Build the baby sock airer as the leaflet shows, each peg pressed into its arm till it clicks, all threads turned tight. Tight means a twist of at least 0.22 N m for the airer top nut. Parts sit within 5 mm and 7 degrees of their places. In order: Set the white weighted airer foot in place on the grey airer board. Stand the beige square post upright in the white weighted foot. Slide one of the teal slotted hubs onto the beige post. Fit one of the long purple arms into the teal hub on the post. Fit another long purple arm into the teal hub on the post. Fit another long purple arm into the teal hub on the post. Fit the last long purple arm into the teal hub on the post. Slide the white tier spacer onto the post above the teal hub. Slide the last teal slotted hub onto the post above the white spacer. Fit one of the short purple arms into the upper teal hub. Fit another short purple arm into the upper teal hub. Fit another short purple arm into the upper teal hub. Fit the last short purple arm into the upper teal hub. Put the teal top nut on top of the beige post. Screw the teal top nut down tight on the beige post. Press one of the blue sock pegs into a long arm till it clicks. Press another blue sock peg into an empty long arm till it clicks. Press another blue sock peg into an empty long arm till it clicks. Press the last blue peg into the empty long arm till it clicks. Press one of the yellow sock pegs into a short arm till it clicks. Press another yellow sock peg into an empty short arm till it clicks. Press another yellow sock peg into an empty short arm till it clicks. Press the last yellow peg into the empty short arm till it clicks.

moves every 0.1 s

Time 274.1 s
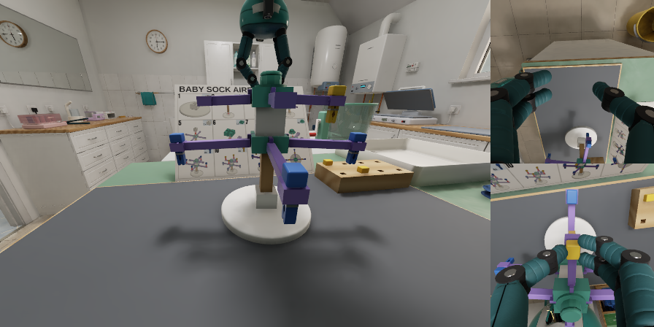C521 R509490344501600497600499508010t500487645i512514646m488514646e564440296 L395473293500600501493499600046t500532645i512469647m488469646e374436224 E491520

R500504501t500499500i500501500m500501500
R500504500t500498500i500502500m500502500
Rt500497500i500503500m500503500
Rt500496500i500504500m500504500
R500498500t500493500i500506500m500506500
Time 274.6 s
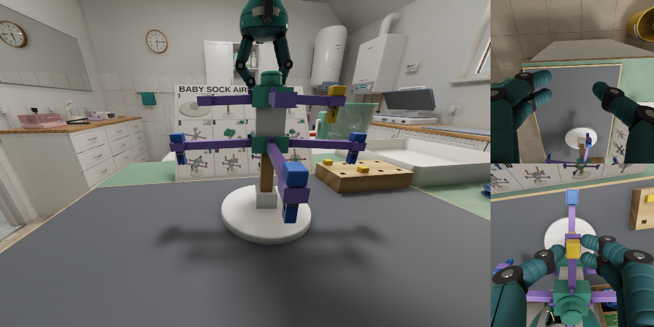C521 R509491344501600497600499508018t500483645i512518646m488517647e564440296 L395473293500600501493499600046t500532645i512469647m488469646e374436224 E491520

R500487500i500504500
R503477500500497500500
R520485500500485500500
R538501499500472501500
R547518499500466502500
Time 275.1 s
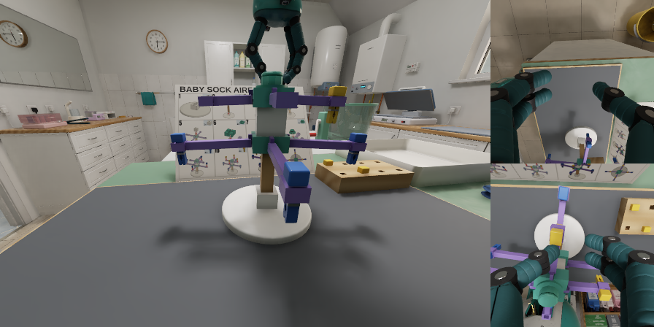C521 R518486344501600497596500529027t500477645i512522646m488522647e571439295 L395474293500600501493499600046t500532645i512469647m488469646e375436224 E491520

R549526500500464501500e547512494
R548530499500463501500e544513492
R547530499500463501500e542514489
R548531499500463501500
R549530499500463501500
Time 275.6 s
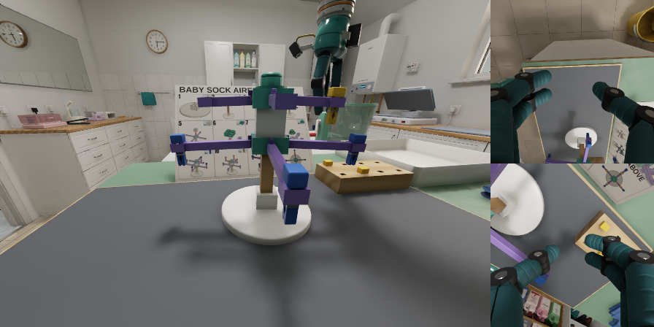C521 R544502344500600499555500583028t500477645i512522646m488522647e595447291 L395474293500600501493499600046t500532645i512469647m488469646e374436224 E491520

R548530499500463500500
R547529499501463500500
R543528499500466500500
R537525499500471500500
R525522500500480500500
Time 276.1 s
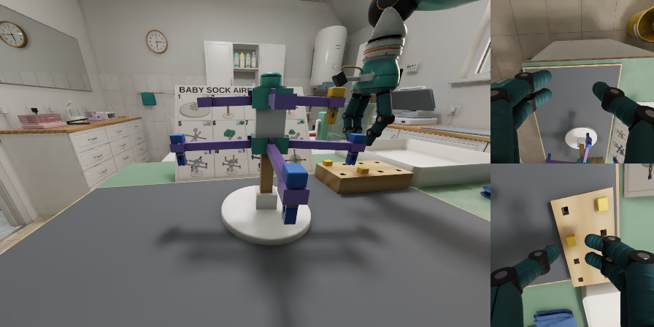C521 R568517344500600500495500600028t500477645i512522646m488522647e611455283 L395474293500600501493499600046t500532645i512469647m488469646e374436224 E491520

R514519500500489500500e506504496
R506512500
hold
hold
hold
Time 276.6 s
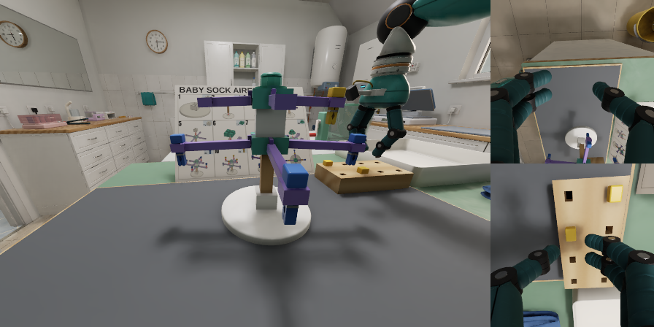C521 R572522344500600501485499599028t500477645i512522646m488522647e613456282 L395474293500600501493499600046t500532645i512469647m488469646e374436224 E491520

R499513500
R498526499499500500500
R499528498
R499521500
R499512500
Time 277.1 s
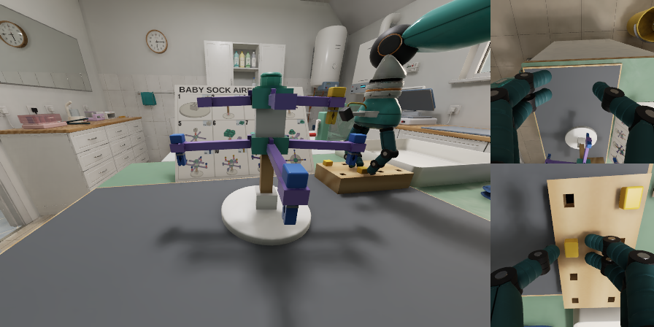C521 R571533343500600499485501599028t500477645i512522646m488522647e612460283 L395474293500600501493499600046t500532645i512469647m488469646e374436224 E491520

hold
hold
Rt500504500i500496500m500495500
Ri500495500
Rt500505500m500495500
Rt500504500i500495500m500494500
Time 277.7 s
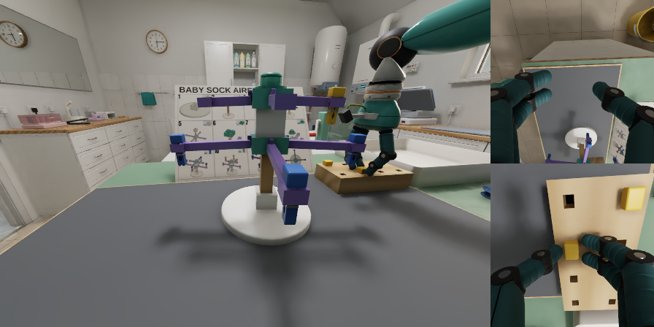C521 R571534343500600500485500599019t500481645i512518646m488518647e612461283 L395474293500600501493499600046t500532645i512469647m488469646e374436224 E491520

Rt500504500i500495500m500495500
Rt500504500i500495500m500494500
Rt500499500i500495500m500497500
Rt500505498i500497499m500496498
Rt500514494i500491496m500490495
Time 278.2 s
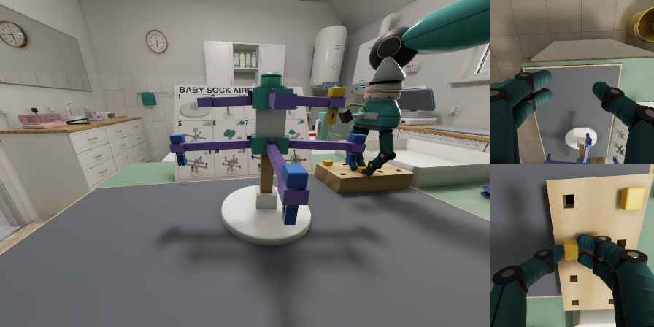C521 R571534343500600500485500599013t500483646i512513647m488513647e612461283 L395474293500600501493499600046t500532645i512469647m488469646e374436224 E491520

Rt500523489i500485493m500484492
Rt500524488i500483492m500482492
R500494500i500483492
R501486500
R501475500t500522489
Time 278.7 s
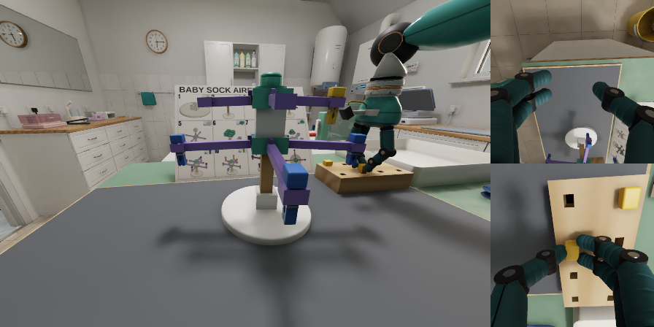C521 R571531343500600500485500599009t500486645i512513646m488512646e612460283 L395474293500600501493499600046t500532645i512469647m488469646e374436224 E491520

R498468499m500482492
R488464497
R476462495e491482504
R465461493500501499500e485481508
R459462492500502499500e481483510
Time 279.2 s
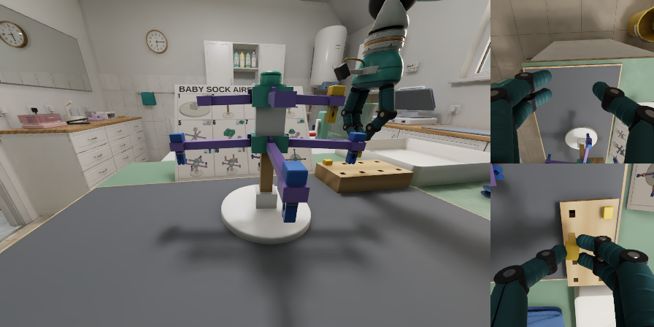C521 R562511341500600500486500599009t500486645i512513646m488512646e609451284 L395474293500600500493500600046t500532645i512469647m488469646e374436224 E491520

R456462491
R456463491500502499500
R456464491
R455464491501501500500
R455464490501502500500
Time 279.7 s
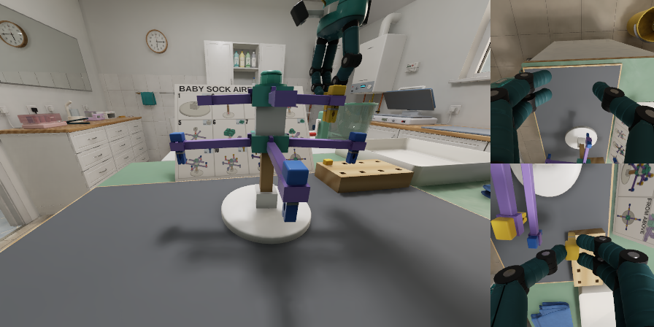C521 R538491336501600501488499599009t500486645i512513646m488512646e595442290 L395473293500600501493499600046t500532645i512469647m488469646e374436224 E491520

R456464490500502499500e463479507
R455465491500501499500
R453467491500501499500
R450477489500502499500
R446484488
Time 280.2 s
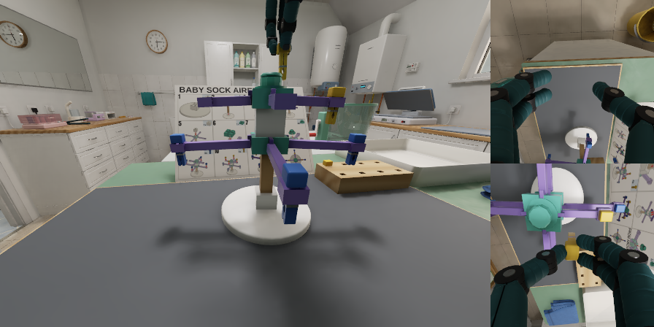C521 R513474330503600501492500600009t500486645i512513646m488512646e573434293 L395474293500600501493499600046t500532645i512469647m488469646e374436224 E491520

R444492488501501500500e452491500
R445498488501502500500
R451506489
R460513492501501500500
R477518496
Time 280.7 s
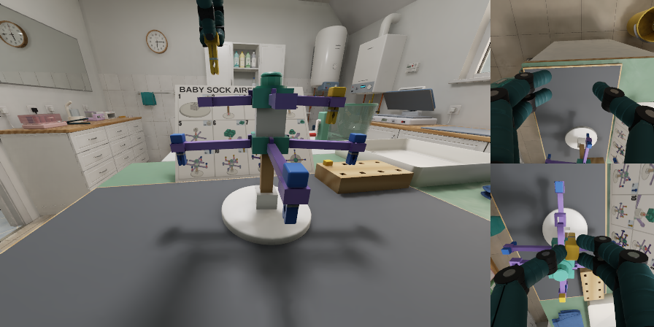C521 R487473324504600502494499600009t500486645i512513646m488512646e549433292 L395474293500600501493499600046t500532645i512469647m488469646e374436224 E491520

R492519498500500500500
R500513500
hold
hold
hold
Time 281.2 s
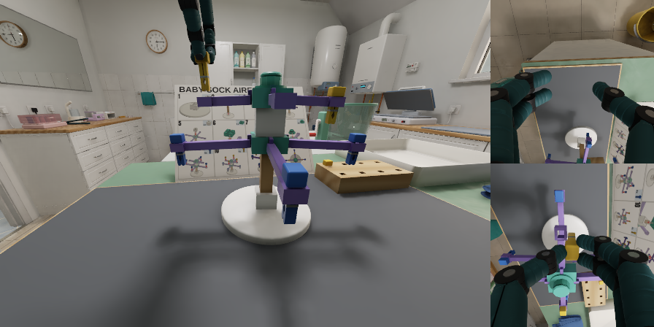C521 R483480324504600502494498600009t500486645i512513646m488512646e548435293 L395474293500600501493499600046t500532645i512469647m488469646e374436224 E491520

R501500496
R502500492
R502501490499500501500
R501501491
R501502494
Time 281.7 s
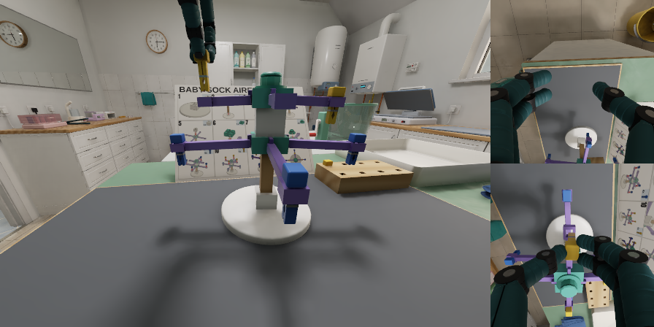C521 R484480320503600501494499600009t500486645i512513646m488512646e550435294 L395474293500600501493499600046t500532645i512469647m488469646e374436224 E491520

R500503498e502497499
R500504500
R500503500 L500500500
R500503500
R500504500
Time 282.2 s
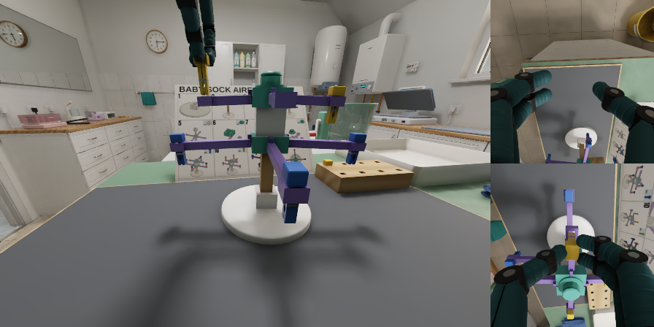C521 R484481319503600501494499600009t500486645i512513646m488512646e551435293 L395474293500600501493499600046t500532645i512469647m488469646e374436224 E491520

R500504500
R501503500
R501502500
R500501500
hold
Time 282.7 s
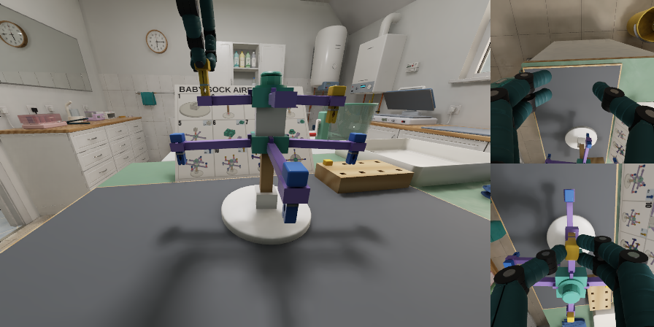C521 R484483319503600501494499600009t500486645i512513646m488512646e551435294 L395474293500600501493499600046t500532645i512469647m488469646e374436224 E491520

hold
hold
hold
R500506500501499500500
R501512499501499501500
R501516498501499501500
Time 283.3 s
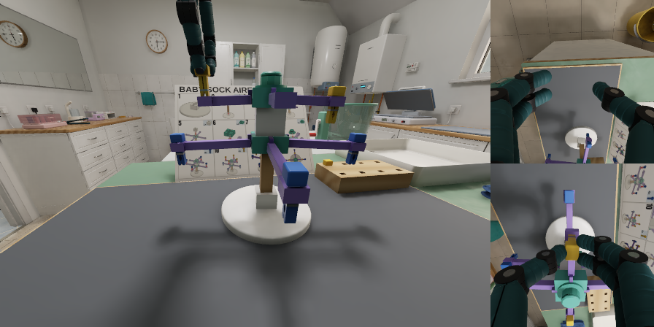C521 R484485319503600502493498600009t500486645i512513646m488512646e553436294 L395474293500600501493499600046t500532645i512469647m488469646e374436224 E491520

R501515498
R501512497500499500500
R500509498500498500500
R497507499500499498500i500482491
R495506499500500496500
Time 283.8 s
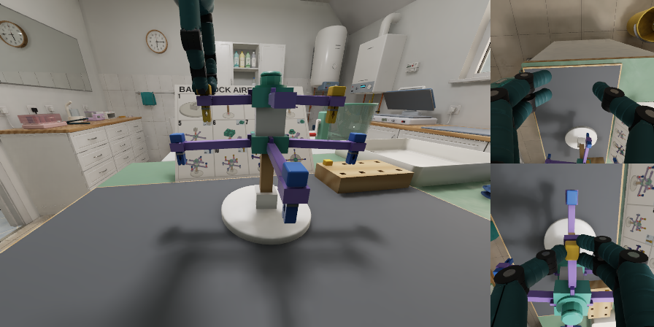C521 R484492318504600502491498600009t500486645i512513646m488512646e553439296 L395474293500600501493499600046t500532645i512469647m488469646e374436224 E491520

R494506500500500496500
R495508500500500497500t500520491i500484493m500484494
R496509500500500498500t500516493i500487494m500487495
R497510500500500498500t500518491i500485493m500485494
R498510500t500521490i500483492m500483493
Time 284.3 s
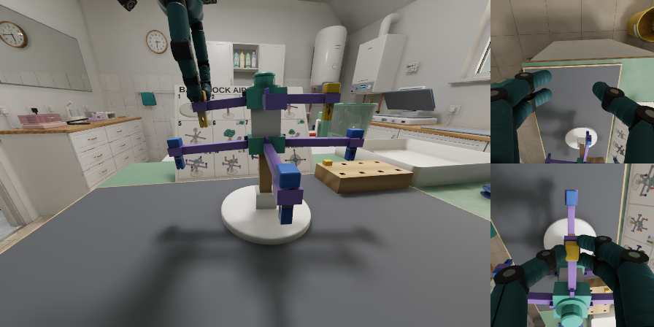C521 R482494318509600503491498600009t500486644i512513646m488512646e547440295 L395474293500600501493499600046t500532645i512469647m488469646e374436224 E491520

R500508500t500521489i500482492m500482492
R502502500500500501500t500521490
R504497500500500503500
R507495500500500505500
R508493500500500506500
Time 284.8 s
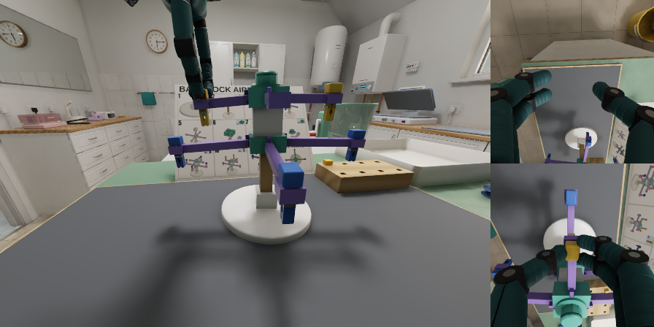C521 R483493318506600503491497600009t500486644i512513646m488512646e551440296 L395474293500600501493499600046t500532645i512469647m488469646e374436224 E491520

R506492499
R502494499
R500496500
hold
hold
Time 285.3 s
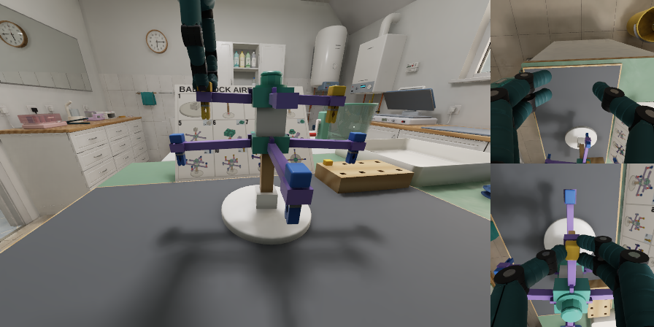C521 R485490318503600503491497600009t500486644i512513646m488512646e554439296 L395474293500600501493499600046t500532645i512469647m488469646e374436224 E491520

Rt500516493i500486494m500486494
Rt500515494i500487495m500487495
Rt500511495i500490496m500490496
R500502500t500504499i500497499m500497499
R500504500t500500499i500501500m500501500
R500504500t500499500i500502500m500502500
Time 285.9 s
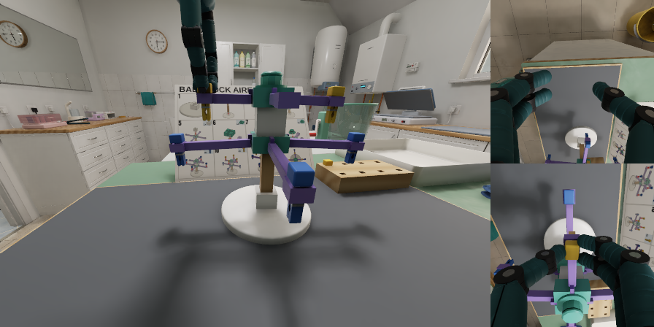C521 R485491318502600503492497600012t500484645i512514646m488514647e554439296 L395474293500600501493499600046t500532645i512469647m488469646e374436224 E491520

Rt500497500i500503500m500503500
Rt500496500i500504500m500504500
R501498500t500493500i500506500m500507500
R504489502t500496500e503492497
R510479505t500497500e507488496
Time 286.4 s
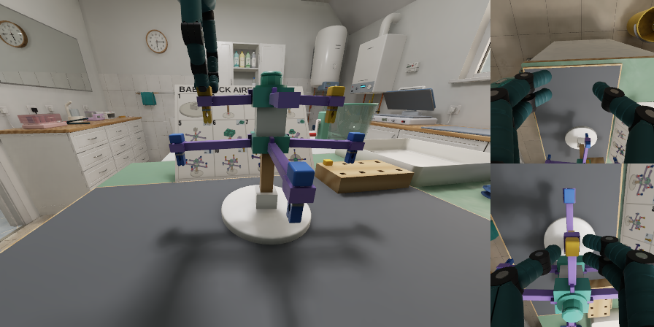C521 R485489319503600503491497600025t500478645i512520646m488520647e555438295 L395474293500600501493499600046t500532645i512469647m488469646e374436224 E491520

R524476513499499500500e517489496
R537478519
R545480524500499501500
R547487524
R546498524499499500500
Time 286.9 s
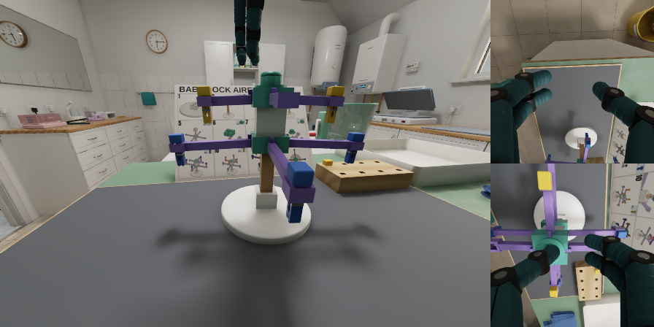C521 R505478329501600503490498599027t500477645i512522646m488522647e569435294 L395474293500600501493499600046t500532645i512469647m488469646e374436224 E491520

R544511523
R542524522499499500500
R539532520e528515499
R538535519500499500500e525515498
R537535520500498500500e523517498
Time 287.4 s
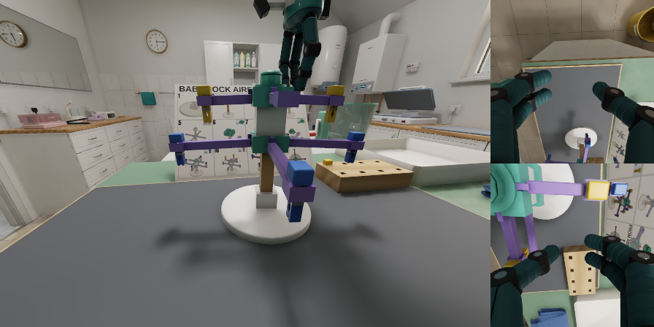C521 R527491340501600501488499599027t500477645i512522646m488522647e584442294 L395474293500600501493499600046t500532645i512469647m488469646e374436224 E491520

R537534520
R538537519
R537534520500499501500
R536534519
R533532517500499500500
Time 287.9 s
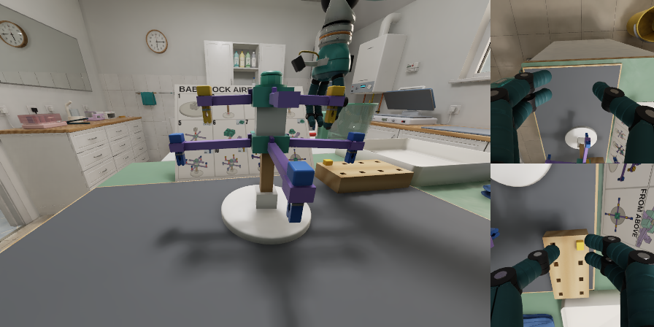C521 R547510351500600501486499599027t500477645i512522646m488522647e594453293 L395473293500600501493499600046t500532645i512469647m488469646e374436224 E491520

R528529515
R518525510500499500500
R509521505
R503512502500500500500
Re499498500
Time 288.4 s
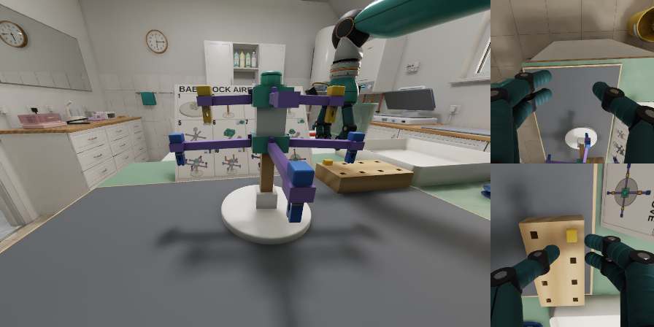C521 R556522356500600500485500599027t500477645i512522646m488522647e596459293 L395474293500600501493499600046t500532645i512469647m488469646e374436224 E491520

hold
R500499500
R500503500
R500513500
R499523499
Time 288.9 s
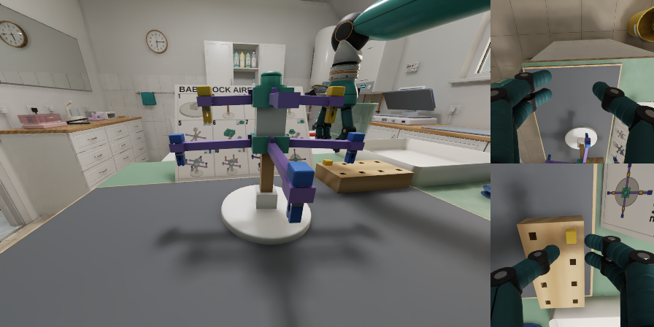C521 R556524356500600500485500599027t500477645i512522646m488522647e596460293 L395474293500600501493499600046t500532645i512469647m488469646e374436224 E491520

R499525499
R500520500500500501500
R500511500
hold
R499500500
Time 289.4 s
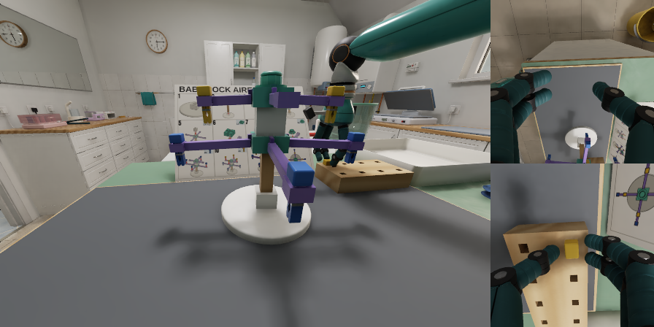C521 R556533356499600500485500599027t500477645i512522646m488522647e596464294 L395474293500600501493499600046t500532645i512469647m488469646e374436224 E491520

hold
Rt500503501i500497501m500495500
Rt500504501i500496501m500494500
Rt500504500i500495500m500494500
Rt500506500i500494500m500494500
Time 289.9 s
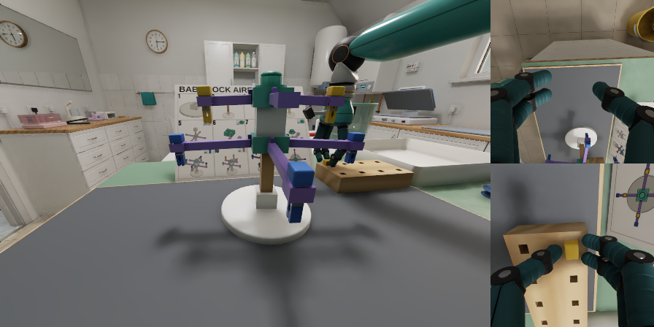C521 R556533356499600500485500599020t500480646i512518647m488517647e596464294 L395474293500600501493499600046t500532645i512469647m488469646e374436224 E491520

Rt500506500i500494500m500494500
Rt500505500i500495500m500494500
Rt500500499i500494500m500499500
Rt500509496i500493497m500492497
Rt500519491i500487494m500486493
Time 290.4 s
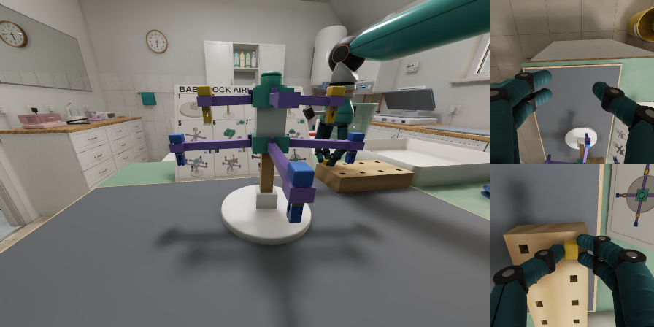C521 R556533356499600500485500599012t500484646i512513647m488513647e596464294 L395474293500600501493499600046t500532645i512469647m488469646e374436224 E491520

Rt500526487i500483491m500481491
R500499500i500483492
R501493500i500483492
R501486500t500523488
R500476500
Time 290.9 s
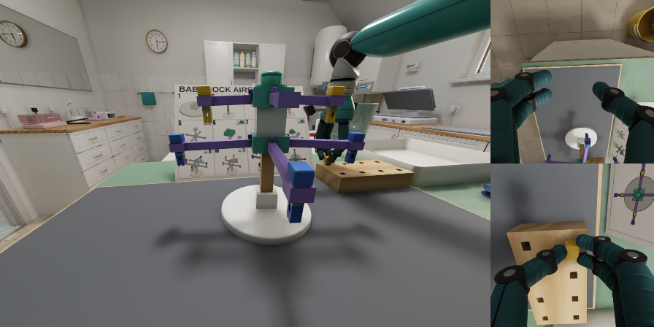C521 R556530356499600500485500599009t500486645i512512646m488512647e596463293 L395474293500600501493499600046t500532645i512469647m488469646e374436224 E491520

R500468499500499500500
R499461491500494500500e506479494
R498458482500488499500t500521490i500484493m500483492e511476490
R497456474500483499500t500516493i500488495m500487494e514475487
R496456468500479500500t500517492i500487494m500486494
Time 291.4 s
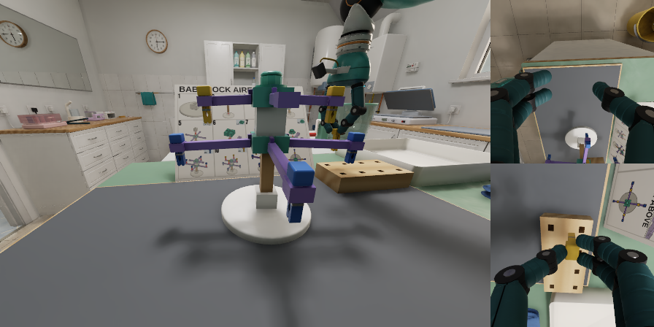C521 R555509349500600501469499595009t500486645i512512646m488512647e600452289 L395474293500600501493499600046t500532645i512469647m488469646e374436224 E491520

R496455466500478501500t500520491i500485494m500484493
R496456465500478500500t500522489i500483492m500482491
R495455465500477500500t500523488i500482491m500481491
R494456466500477500500i500482492
R487461465500476500500
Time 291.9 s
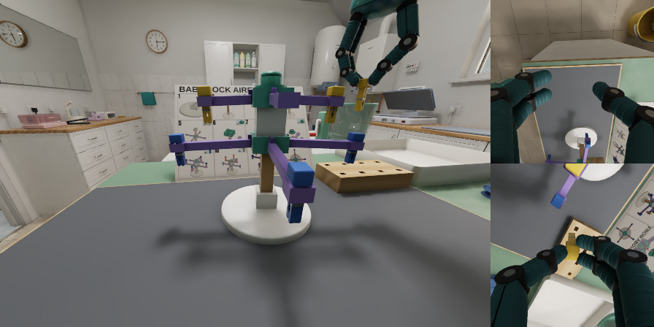C521 R553485330499600502433497574009t500486645i512512646m488512646e608442281 L395474293500600501493499600046t500532645i512469647m488469646e374436224 E491520

R477469463500474500500
R465482465500475499500e488487503
R456493468500476499500
R452498469500477500500t500520490i500484493m500483492
R452500469500478500500t500515493i500488495m500486494
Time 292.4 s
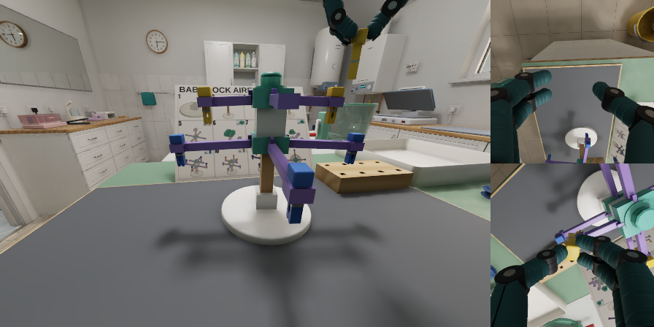C521 R534476311499600503407498536008t500486644i512512646m488512646e601437283 L395474293500600501493499600046t500532645i512469647m488469646e374436224 E491520

R452500469500478500500
R453500470500478500500e467492513
R457501473500479500500
R463503477501482500500
R474507484501488500500
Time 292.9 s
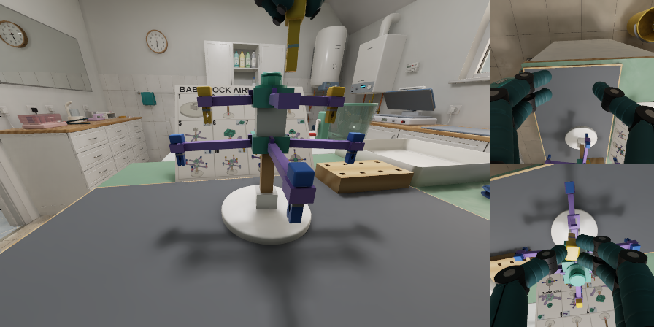C521 R512477297499600503400499500009t500486645i512512646m488512646e583434290 L395474293500600501493499600046t500532645i512469647m488469646e374436224 E491520

R485509490500493501500
R494507495
hold
hold
hold
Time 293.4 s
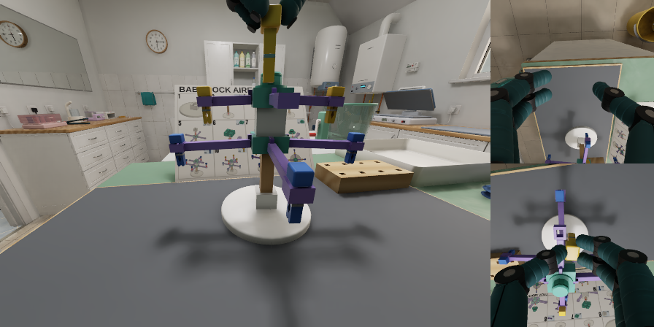C521 R506480293498600504400498491009t500486645i512512646m488512646e580434292 L395474293500600501493499600046t500532645i512469647m488469646e374436224 E491520

R505500501500498500500
R510501501500496500500
R512501500500495501500
R511501499500495501500
R506502500
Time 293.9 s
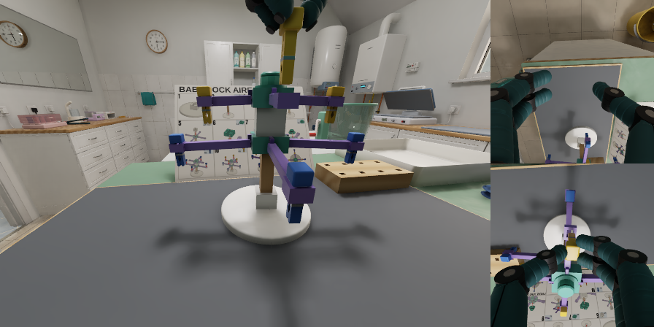C521 R511480293496600504401497484009t500486645i512512646m488512646e585436291 L395474293500600501493499600046t500532645i512469647m488469646e374436224 E491520

R502503500
R500503500
R500503500
R500504500
R500504500
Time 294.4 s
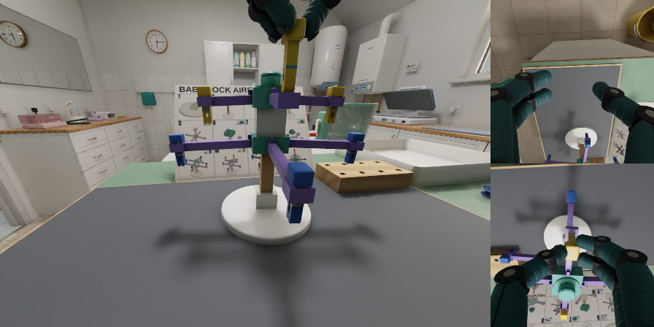C521 R511482293497600504401497484009t500486645i512512646m488512646e586437291 L395474293500600501493499600046t500532645i512469647m488469646e374436224 E491520

R499504501
R499503501
R500502500
hold
hold
hold
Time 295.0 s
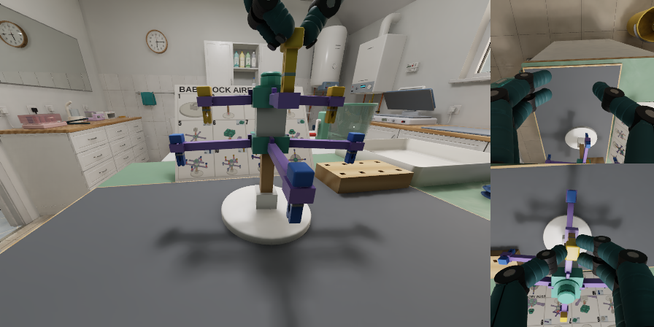C521 R511483293497600504401497484009t500486645i512512646m488512646e586438291 L395474293500600501493499600046t500532645i512469647m488469646e374436224 E491520

R500506500
R500513501
R500517500
R501516499
R501513499e503502500
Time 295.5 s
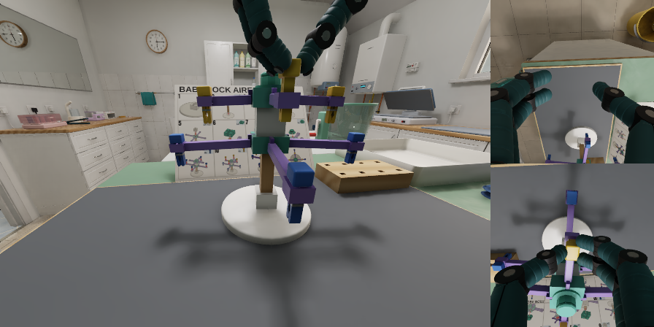C521 R511489293497600504401497484009t500486645i512512646m488512646e586441292 L395474293500600501493499600046t500532645i512469647m488469646e374436224 E491520

R500510499501500501500
R500507496503500501500
R500506493504500500500
R500507494504500500500
R500508495503500500500t500516493i500487494m500485493
